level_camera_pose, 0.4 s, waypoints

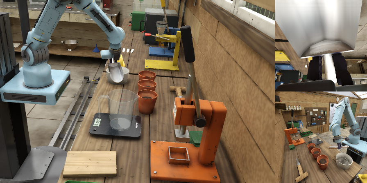R -96 525 1395, -5 93 37, -95 7 -29, 17. Camera 668, 3 45 89, 100 -7 0
R476631599495593537405507471017

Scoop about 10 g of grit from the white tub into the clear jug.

R458617612461577550422500438000
